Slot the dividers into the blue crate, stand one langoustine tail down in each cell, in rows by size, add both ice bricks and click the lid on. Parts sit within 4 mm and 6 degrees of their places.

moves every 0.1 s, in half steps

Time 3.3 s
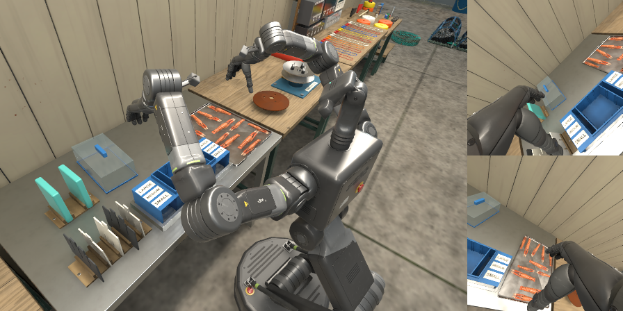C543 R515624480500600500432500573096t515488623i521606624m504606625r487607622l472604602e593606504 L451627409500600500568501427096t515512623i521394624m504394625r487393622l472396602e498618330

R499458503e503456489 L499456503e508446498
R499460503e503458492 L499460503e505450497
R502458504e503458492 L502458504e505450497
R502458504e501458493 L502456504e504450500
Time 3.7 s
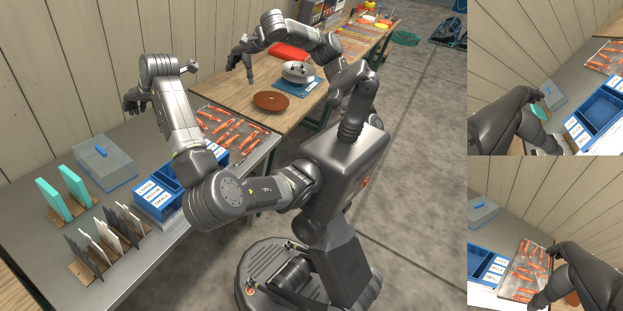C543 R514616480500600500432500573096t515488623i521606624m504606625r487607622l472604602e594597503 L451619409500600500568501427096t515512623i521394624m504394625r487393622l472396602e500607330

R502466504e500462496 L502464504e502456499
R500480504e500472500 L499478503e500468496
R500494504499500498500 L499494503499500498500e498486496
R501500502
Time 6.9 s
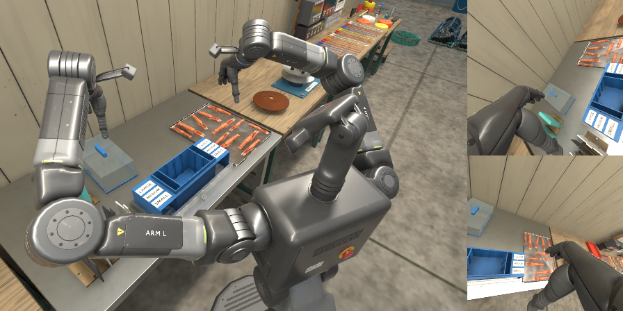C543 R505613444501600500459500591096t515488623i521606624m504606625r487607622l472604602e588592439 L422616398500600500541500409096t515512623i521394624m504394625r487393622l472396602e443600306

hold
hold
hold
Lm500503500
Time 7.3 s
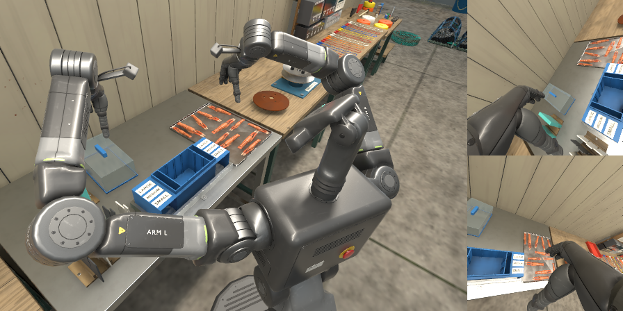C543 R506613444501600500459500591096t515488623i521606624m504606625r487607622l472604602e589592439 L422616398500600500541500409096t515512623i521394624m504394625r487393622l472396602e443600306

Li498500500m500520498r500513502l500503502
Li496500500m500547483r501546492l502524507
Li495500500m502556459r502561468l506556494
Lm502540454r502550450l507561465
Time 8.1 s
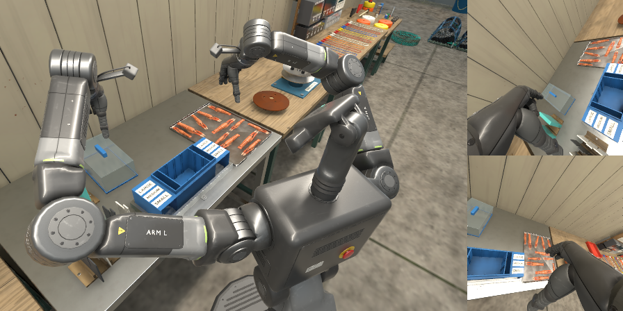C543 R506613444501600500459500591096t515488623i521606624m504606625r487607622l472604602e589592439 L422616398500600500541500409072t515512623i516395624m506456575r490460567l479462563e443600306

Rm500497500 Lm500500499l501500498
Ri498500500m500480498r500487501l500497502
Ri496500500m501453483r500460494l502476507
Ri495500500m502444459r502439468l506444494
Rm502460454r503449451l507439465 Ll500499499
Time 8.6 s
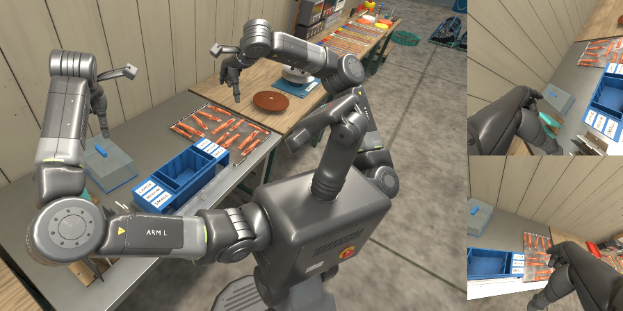C543 R506613444501600500459500591080t515488623i517606624m505560608r487565614l474577609e589592439 L422616398500600500541500409072t515512623i516395624m506456574r490460566l479462561e443600306

Ri498500500m501484467r502475452l504461454
Rm501497486r501495473l502490464
Rl500500488
Rt500501500i500499500l501501494 Lt500499500i500501500
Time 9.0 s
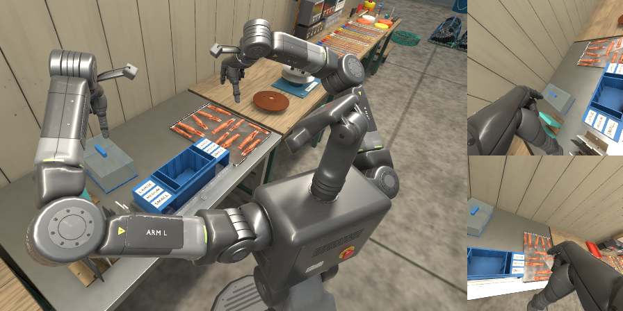C543 R506613444501600500459500591072t515488623i516605624m506544575r490540567l478538562e589592439 L422616398500600500541500409072t515512623i516395624m506456574r490460566l479461560e443600306

Rt500506501i500493501 L502514495500504500500t500494502i500506502
Rt500512501i500489501 L499538489500508500500t500489501i500511501
Rt500515501i500486501 L495562482500518500500t500485501i500515501
Rt500513500i500486500 L495572478500528500500i500512500
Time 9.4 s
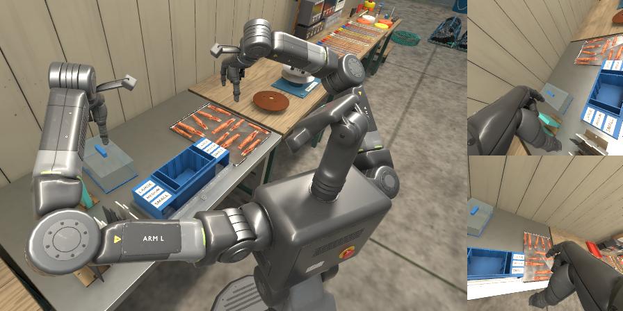C543 R506613444501600500459500591055t515499624i516594625m506544575r490540566l479539559e589592439 L421623396500600500535500406055t515501625i516407626m506456574r490460566l479461560e440607304

Rt500512500i500487500 L495576478500536500500t500490500i500510500
Rt499514500i499487500 L495578478500540500500t500488500i500512500
Rt500514500i500487500 L496576479498540501500t500488500i500512500
Rt500511500i500490500 L498578479498540501500t500489500i500511500
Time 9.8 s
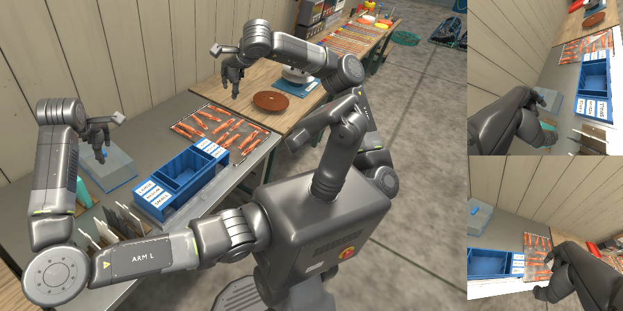C543 R506613444501600500459500591030t515515624i515577625m506544575r490540566l479539559e589592439 L420639391500600500509500400034t515487625i516421626m506456574r490460566l479461560e434628301

Rt500508500i500495500 L498576479500540500500t500491500i500512500
Rt500501500i500497500 L496578479500540500500t500491500i500511500
Rt500502500 L495578478498540501500t500491500i500506500
Rt500502499i500495499m500500499 L495578478498540501500t500499499i500503499e507586514
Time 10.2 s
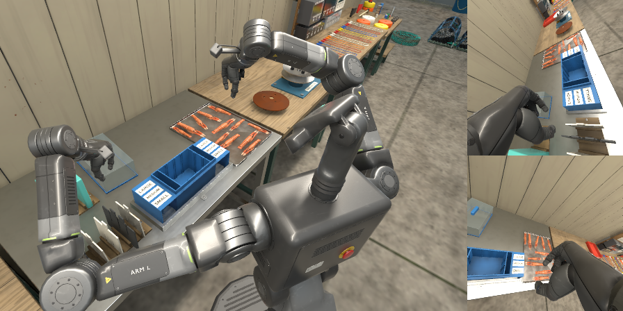C543 R506613444501600500459500591021t515521624i515571625m506544575r490540566l479539559e589592439 L419655387500600501481501402017t515476625i516433626m506456574r490460566l479461560e432652306

Rt500499500i499500500 L495578478498540501500t501490498i501512497m500500498r500500498l500500499
Rt500502500i500498500 L495576478500540500500t500497500i499502500m501500500r499500500l500501500
Rt500500501i500502501 L498576479500540500500t500494499i500504499m500500499r500500499l500500499
Rt500501500i500501500m500500501 L497578481498538501500t499503501i499495501m500500501r500500501l500500501
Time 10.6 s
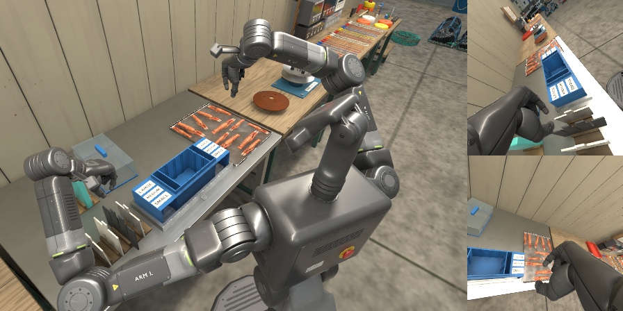C543 R506613444501600500459500591019t515523624i515570625m507544574r490540566l479539559e589592439 L417672383500600501454501411008t516471624i516438625m507456573r490460566l479461559e435665307

L498570487498530501500t499500501e510524493
L501560493500518500500e510512484
L503536496t500499500e505500484
L501514497e503498492
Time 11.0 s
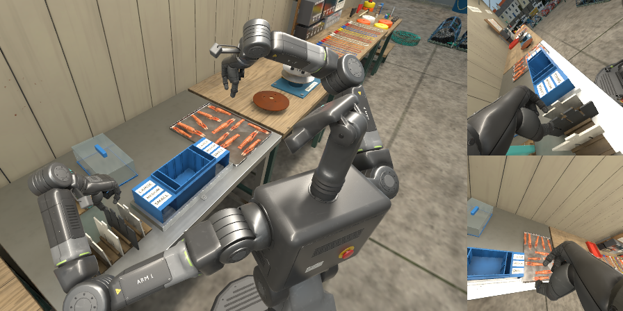C543 R506613444501600500459500591019t515523624i515571625m507544575r490540566l479539559e589592439 L417684381500600500441501419010t515471625i515436625m506456574r490460566l479461560e437669305

hold
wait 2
L503498501
hold
R504498500 L504496500
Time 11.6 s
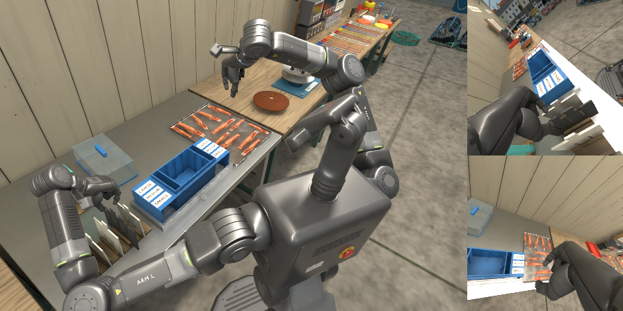C543 R506613444501600500459500591019t515523624i515571625m507544575r490540566l479539559e589592439 L417685380500600500442500419010t515471624i515436625m506456574r490460566l479461560e437669305

hold
hold
L503496501
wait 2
L503516501498502501500
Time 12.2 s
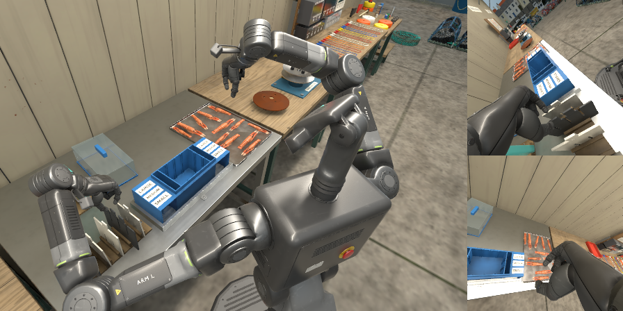C543 R506613444501600500459500591019t515523624i515571625m507544575r490540566l479539559e589592439 L417684381500600500442500419010t515471624i515436625m506456574r490460566l479461560e437669305

L502536499
L500544500
L500538500
L500522500
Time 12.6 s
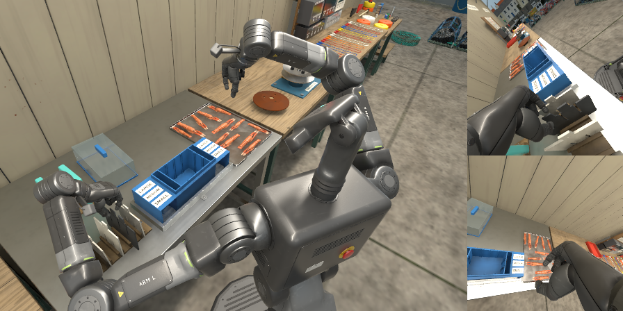C543 R506613444501600500459500591019t515523624i515571625m507544575r490540566l479539559e589592439 L417693380500600500441500419010t515471624i515436625m506456574r490460566l479461560e438672304

hold
L503498501
R504498500
hold
Lt500495500i500503500
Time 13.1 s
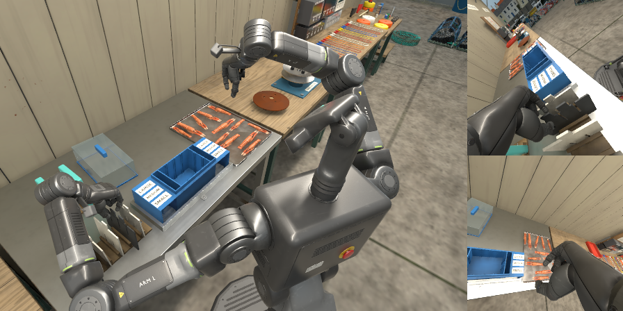C543 R506613444501600500459500591019t515523624i515571625m507544575r490540566l479539559e589592439 L417693381500600500441500419010t515471624i515436625m506456574r490460566l479461560e439673304

hold
Lt500495500i500504500
R503498501 Lt500495500i500504500
Lt500496500i500504500
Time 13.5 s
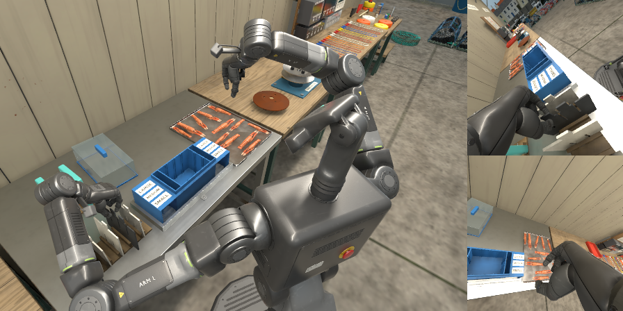C543 R506613444501600500459500591019t515523624i515571625m507544575r490540566l479539559e589592439 L417693380500600500441500419002t515465624i516440625m506456574r490460566l479461560e439673304

Lt500496500i501504500
Lt500496500i501504500
Lt500496500i501504500
Lt500495500i500504500
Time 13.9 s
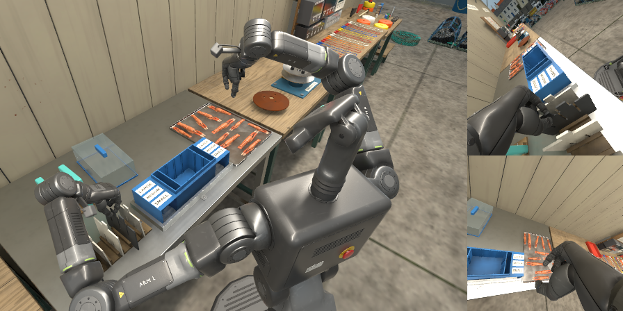C543 R506613444501600500459500591019t515523624i515571625m507544575r490540566l479539559e589592439 L417693380500600500441500419000t515461625i516444626m506456574r490460566l479461560e439673304

Lt500498499i500502499
Lt501493497i501507497m500500498r500500498l500500498
Lt501488495i502512495m500500497r500500497l501500497
L503484501t501486495i502513495m500500497
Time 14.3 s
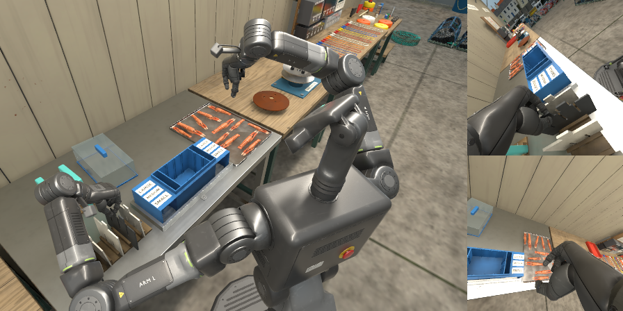C543 R506613444501600500459500591019t515523624i515571625m507544575r490540566l479539559e589592439 L417693380500600500441500419000t515460624i516445625m506456572r490460565l479461558e439673304

L503460501m500500497r500500497l501499497
L502430499m500500497r500500497
L502406499m500500497l500500498
L503388501m500500497r500500497l500500498
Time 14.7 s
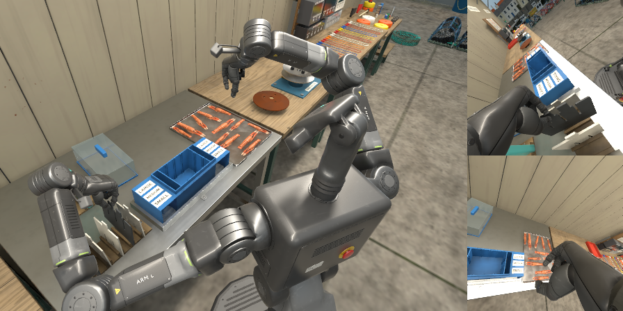C543 R506613444501600500459500591019t515523624i515571625m507544575r490540566l479539559e589592439 L417684380500600500441500419000t515459624i516445625m506456569r490460562l479460556e436666305

L504382503501498497500
L514392513502492495500m500500497r500499497l500499498e483404493
L529416535502484495500
L538444548503476496500m500500497r500499498l500499498
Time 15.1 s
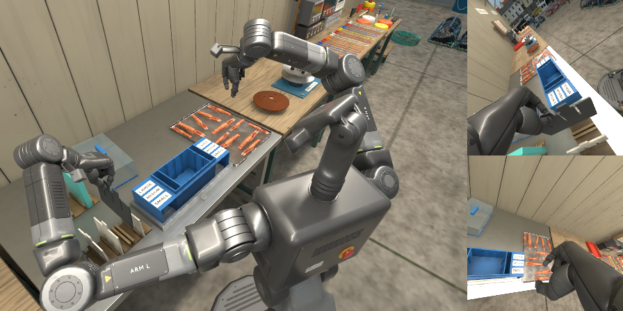C543 R506613444501600500459500591019t515523624i515571625m507544575r490540566l479539559e589592439 L419661384502600500445501416000t515459624i516445625m507456566r490459558l479459553e432647304

L539472550503468496500
L535490547503462496500m500499498r499499498l500499498
L533496544502460499500
L533496542502460499500
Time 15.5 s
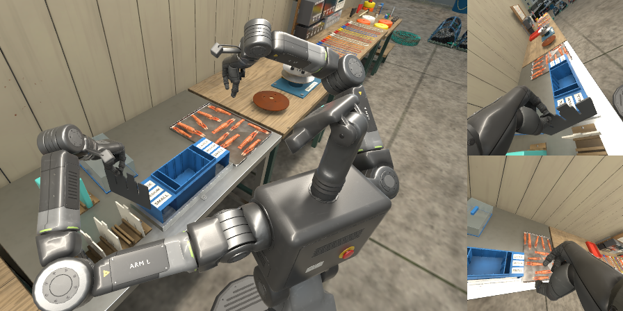C543 R506613444501600500459500591019t515523624i515571625m507544575r490540566l479539559e589592439 L426657393504600502468503405000t515459624i516445625m507455563r490458556l478458551e432642303

L533496544504460498500
L533496544504460498500
L535494543502460499500
L533494542502458499500
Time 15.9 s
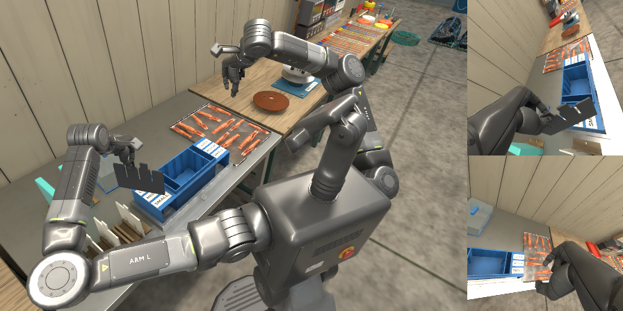C543 R506613444501600500459500591019t515523624i515571625m507544575r490540566l479539559e589592439 L433657402504600504495504400000t515459624i516445625m507455563r490458556l478458551e433633302

L533494542502458499500
L533496542504460498500
L533496542504460498500
L533496542504460498500
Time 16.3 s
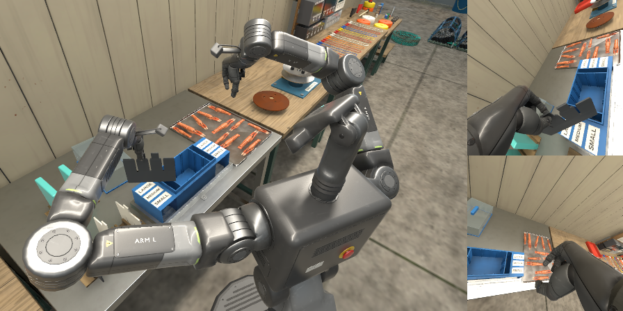C543 R506613444501600500459500591019t515523624i515571625m507544575r490540566l479539559e589592439 L439656410503600506524505403000t515459624i516445625m507455563r490458556l478458551e437614306

L534496541502460499500
L535496543503460501500
L535494543504460500500
L534494541504460498500
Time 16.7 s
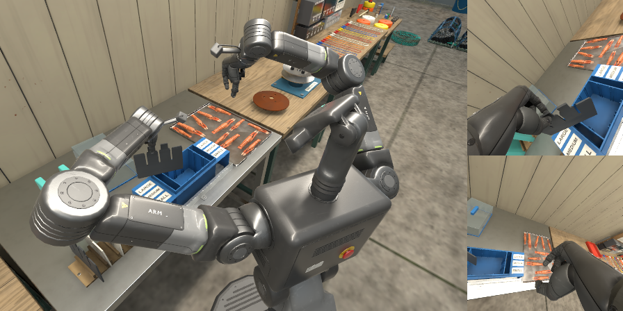C543 R506613444501600500459500591019t515523624i515571625m507544575r490540566l479539559e589592439 L445656419501600508550507414000t515459624i516445625m507455563r490458556l478458551e443595317

L534496541504460498500e535440572
L533496544503460501500e522462579
L533496542503460501500e511482580
L533496544504460500500e510492582
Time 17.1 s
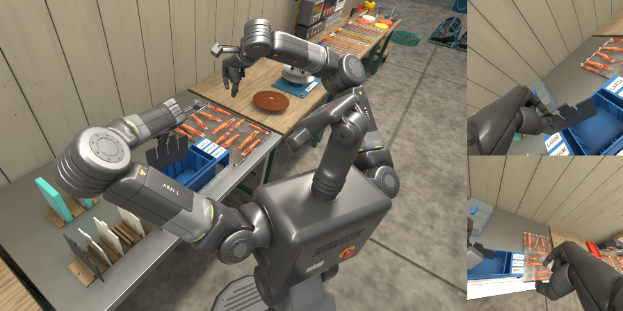C543 R506613445501600500459500591019t515523624i515571625m507544575r490540566l479539559e589591439 L452656427498600509572508431000t515459624i516445625m507455563r490458556l478458551e449586333

L538498548503460501500e513496592
L540506547502470499500e511506588
L537514542502484499500e503516572
L526516529502494499500e498518548
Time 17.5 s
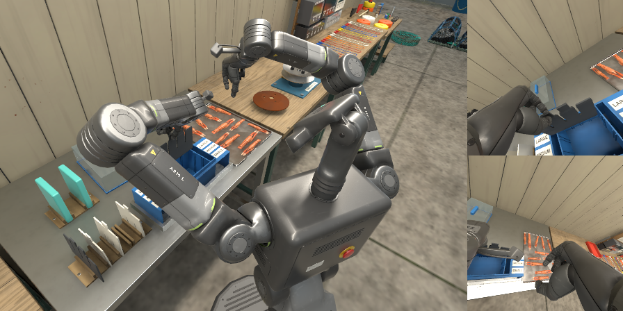C543 R506613445501600500459500591019t515523624i515571625m507544575r490540566l479539559e589591439 L459657437496599510585509447000t515459624i516445625m507455563r490458556l478458551e451587350

L514508513500498500500e498510523
Le499504507
hold
hold
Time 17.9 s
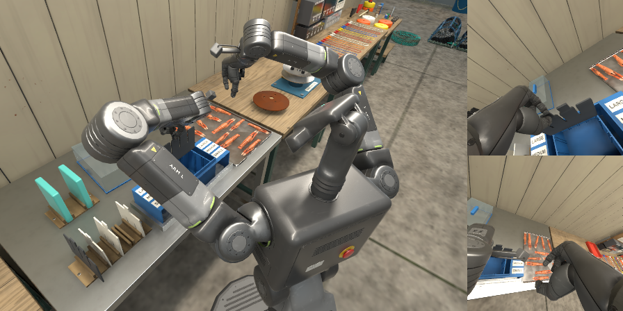C543 R506613444501600500459500591019t515523624i515571625m507544575r490540566l479539559e589591439 L460659439496599510585509448000t515459624i516445625m507455563r490458556l478458551e450588353

hold
Lt503488495r500499500
L502502499499500498500
L502512499496500497500e492514506
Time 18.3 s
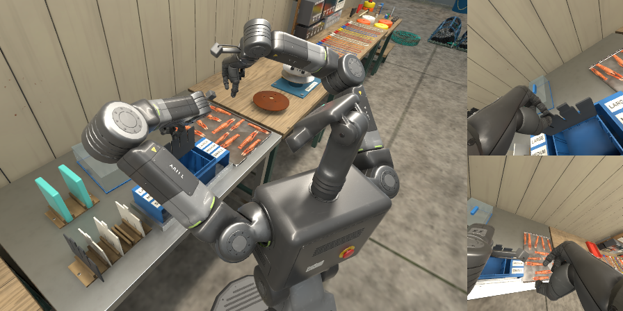C543 R506613445501600500459500591019t515523624i515571625m507544575r490540566l479539559e589591439 L460659439497599510585508448000t515459624i516445625m507455563r490458556l478458551e450588353

L501522497495500498500e483524511
L502526499e478534514
L504520498e480528510
L504510498
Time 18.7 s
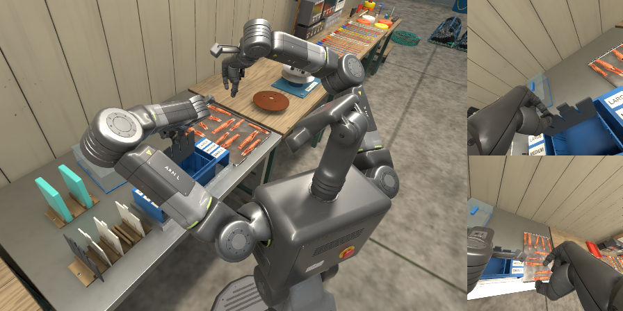C543 R506613445501600500459500591019t515523624i515571625m507544575r490540566l479539559e589592439 L460664439498600507585506448000t515459624i516445625m507455563r490457556l478458551e446594355

hold
hold
hold
L502498499
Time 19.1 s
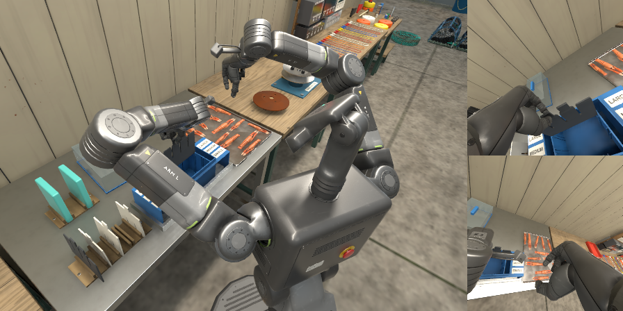C543 R506613445501600500459500591019t515523624i515571625m507544575r490540566l479539559e589591439 L460664439497600507585506448000t515459624i516445625m507455563r490457556l478458551e446594356

hold
hold
hold
hold
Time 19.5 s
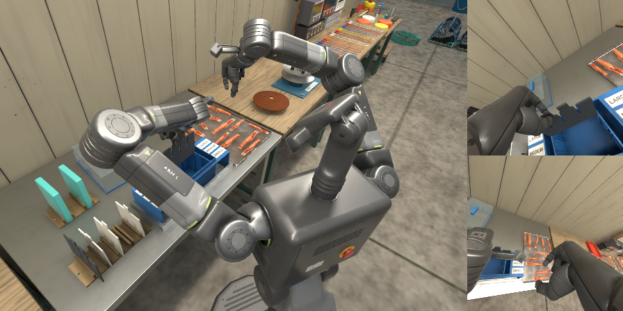C543 R506613445501600500459500591019t515523624i515571625m507544575r490540566l479539559e589591439 L460664439498600507585506448000t515459624i516445625m507455563r490457556l478458551e446594355

L504500498
L504504498
L501510497500502500500e491514500
L501510497e488516499
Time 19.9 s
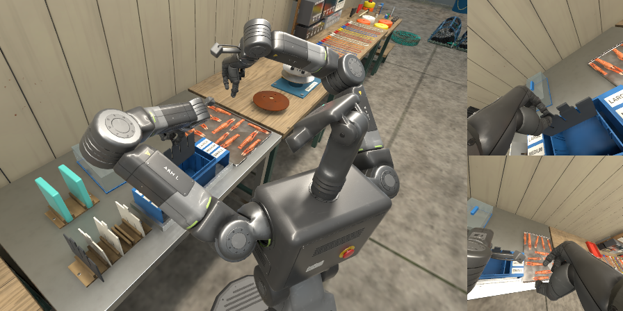C543 R506613445501600500459500591019t515523624i515571625m507544575r490540566l479539559e589591439 L460666439498600508585506448000t515459624i516445625m507455563r490457556l478458551e445595356

L503510496503502501500e490514498
L504508498503502501500e493512499
L505510497e492514502
L504508500501502502500e493512504
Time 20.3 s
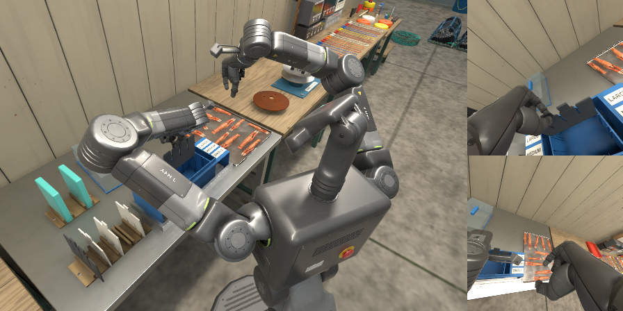C543 R506613445501600500459500591019t515523624i515571625m507544575r490540566l479539559e589592439 L460668438498600508584507447000t515459624i516445625m507455563r490457556l478458551e444598356

L502506499e494510501
hold
hold
hold
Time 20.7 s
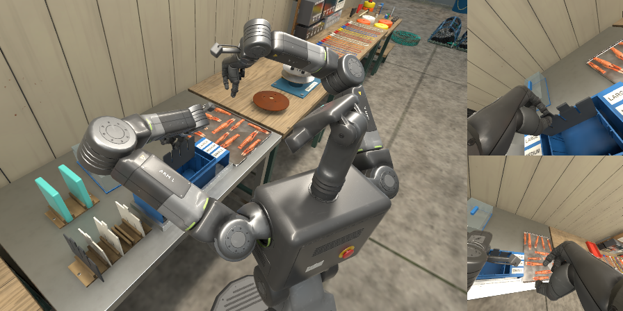C543 R506613445501600500459500591019t515523624i515571625m507544575r490540566l479539559e589592439 L459670438497600509584507446000t515459624i516445625m507455563r490457556l478458551e443599356

hold
hold
hold
L504520500
L504544500
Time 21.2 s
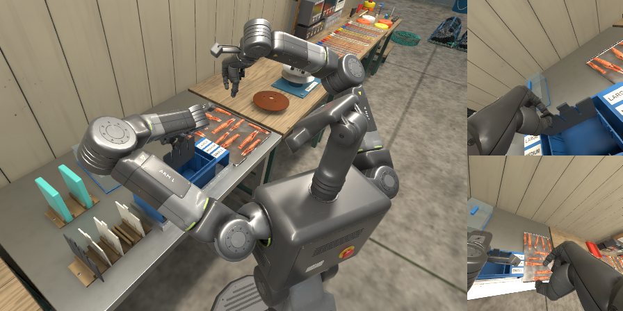C543 R506613445501600500459500591019t515523624i515571625m507544575r490540566l479539559e589592439 L460671438497600509584507446000t515459624i516445625m507455563r490457556l478458551e443600356

L503566501
L503574501
L503576501502500499500
L504570500
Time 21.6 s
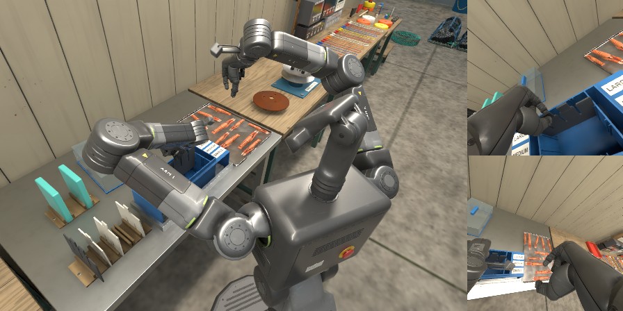C543 R506613445501600500459500591019t515523624i515571625m507544575r490540566l479539559e589592439 L460686439497600509584507446000t515459624i516445625m507455563r490457556l478458551e442605362

L504552498
L504534498
L502516499
hold
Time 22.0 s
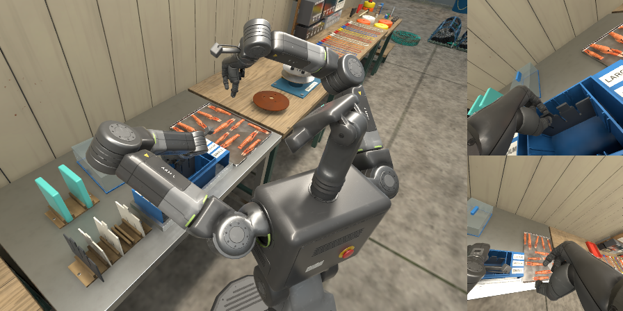C543 R506613445501600500459500591019t515523624i515571625m507544575r490540566l479539559e589592439 L460694439498600509584507446000t515459624i516445625m507455563r490457556l478458551e441609365

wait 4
L504496498
hold
hold
hold
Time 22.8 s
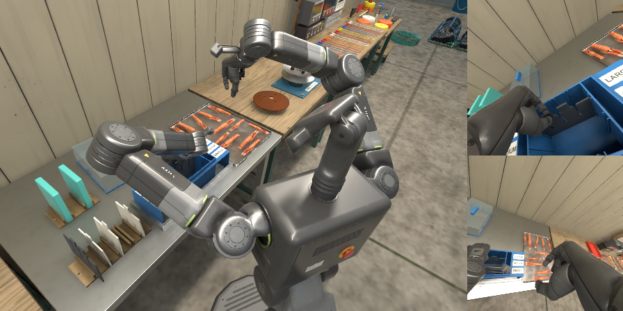C543 R506613445501600500459500591019t515523624i515571625m507544575r490540566l479539559e589592439 L460694439497600509584507446000t515459624i516445625m507455563r490457556l478458551e441609365

Lt500494498i501507498
Lt499500500i500501500
Lt500501500i500499500
Lt501501500i500498500
Lt501502500i500498500
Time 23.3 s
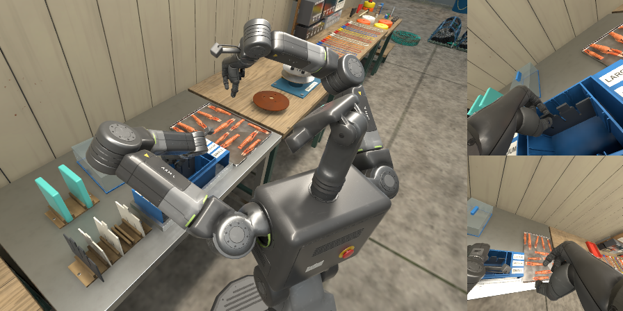C543 R506613445501600500459500591019t515523624i515571625m507544575r490540566l479539559e589592439 L460694439497600509584507446000t515461624i516443625m507455563r490457556l478458551e441609365

Lt501502500i500497500
Lt500508500i499492500m500502503r500500503l500501503
Lt500508500i499493500m500501503r500501504
Lm500501508r500502507l501502506
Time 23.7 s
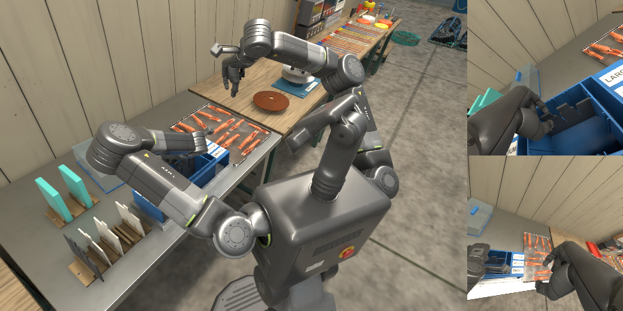C543 R506613445501600500459500591019t515523624i515571625m507544575r490540566l479539559e589592439 L460694439497600509584507446007t515469624i516437625m507456566r490458559l478459553e441609365

Lt500504500
Lr500500503l500500503
Lm500500502r500500502l500500502
L501484497m500500502r500500502l500500502
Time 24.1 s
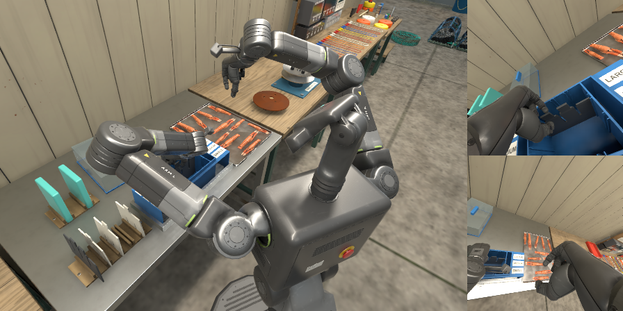C543 R506613445501600500459500591019t515523624i515571625m507544575r490540566l479539559e589592439 L460694439497600509584507446010t515471624i515436625m507457572r490459564l478460557e441609365

L499460494m500500502e492490475
L485448474500504500500m499500502r500500502e483486446
L460454444497510499500e466496403
L446470424497520499500m500500501
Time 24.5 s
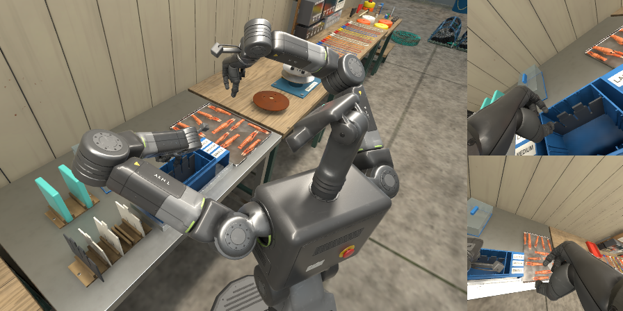C543 R506613445500600500459500591019t515523624i515571625m507544575r490540566l479539559e589591439 L454685431498600509581506442010t515471624i515436625m506457574r490459566l478460559e438607354

L445482423497530499500
L449490427497538499500
L453492434497540499500
L457492437496540502500
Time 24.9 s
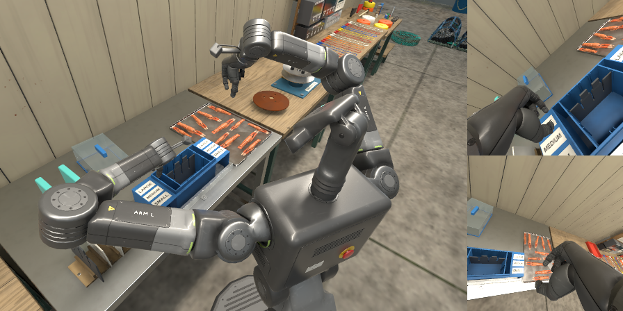C543 R506613444501600500459500591019t515523624i515571625m507544575r490540566l479539559e589591439 L443684417501600507564505423010t515471624i515436625m507457574r490459566l478460559e431617325

L457490437496540502500
L456492435496540502500
L454494436498540501500
L454494436498542501500
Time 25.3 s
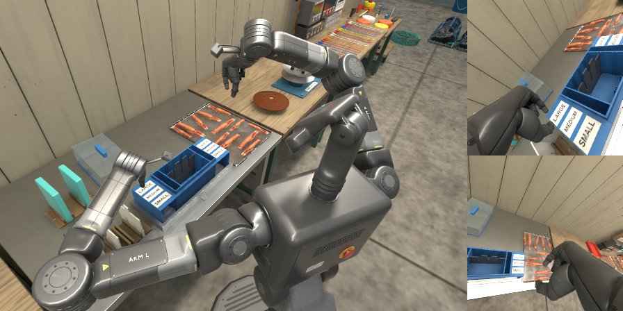C543 R506613444501600500459500591019t515523624i515571625m507544575r490540566l479539559e589592439 L434682404503600506540504409010t515471624i515436625m507457574r490459566l478460559e433642303

L454492436498542501500e533614454
L456494435497542504500e532584466
L456494435497542504500e527560477
L454492436497542504500e520542483
